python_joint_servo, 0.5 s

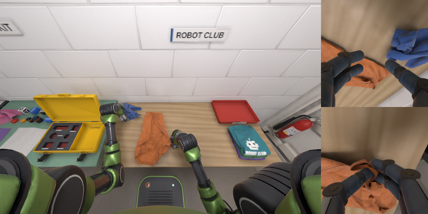R joints -22 -21 132 0 -68 -168, 367 -88 103, 0 14 -99, -97 -22 -3, 0, tips 0 -8 146, 12 3 147, -12 4 148. L joints 11 7 111 6 -75 -164, 564 271 142, 10 -24 -96, 94 35 1, 32, tips 0 25 146, 12 -24 146, -12 -24 146. Torso joints 657. Base. Head 0 52. Camera 107 0 856, 61 0 -79, 0 -100 0
right.servo_j([-0.377, -0.372, 2.305, 0.002, -1.189, -2.941])
right.gripper.move(0.000)
right.move_thumb(0.000, -0.008, 0.146)
right.move_index(0.012, 0.003, 0.147)
right.move_middle(-0.012, 0.004, 0.148)
left.servo_j([0.199, 0.118, 1.939, 0.097, -1.315, -2.869])
left.gripper.move(0.032)
left.move_thumb(0.000, 0.025, 0.146)
left.move_index(0.012, -0.024, 0.146)
left.move_middle(-0.012, -0.024, 0.146)
torso.move(0.657)
base.move(0.000, 0.000, 0.000)
head.move(0.001, 0.908)

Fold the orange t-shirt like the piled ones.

right.servo_j([-0.444, -0.337, 2.325, -0.021, -1.250, -2.924])
right.gripper.move(0.001)
right.move_thumb(0.000, 0.011, 0.136)
right.move_index(0.012, -0.011, 0.139)
right.move_middle(-0.012, -0.013, 0.139)
left.move_middle(-0.012, -0.025, 0.146)
head.move(0.001, 0.909)
